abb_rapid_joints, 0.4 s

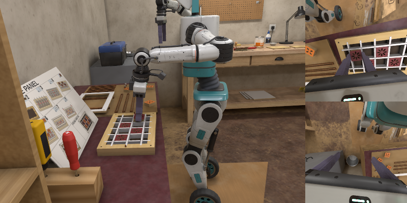R joints 135 54 -100 124 -54 98 -110, 310 -208 281, 0 0 -100, 0 100 0, 128. L joints 105 116 -106 103 91 -82 -1, 267 584 52, 15 -10 -98, -19 97 -13, 43. Torso joints 386. Base. Camera -19 1447 450, 23 -91 -35, -97 -23 -5
T_ROB_R: MoveAbsJ [134.7,53.9,-99.8,123.7,-53.6,97.8,-110.0], vmax, fine, tool0;
T_ROB_R: g_MoveTo 128.0;
T_ROB_L: MoveAbsJ [105.0,115.6,-106.1,102.6,90.8,-81.7,-1.4], vmax, fine, tool0;
T_ROB_L: g_MoveTo 43.4;
Set_torso [385.6];
Set_base [0.0,0.0,0.0];

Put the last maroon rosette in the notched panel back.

T_ROB_L: MoveAbsJ [101.9,109.4,-106.4,103.3,86.2,-84.6,5.9], vmax, fine, tool0;
T_ROB_L: g_MoveTo 33.6;
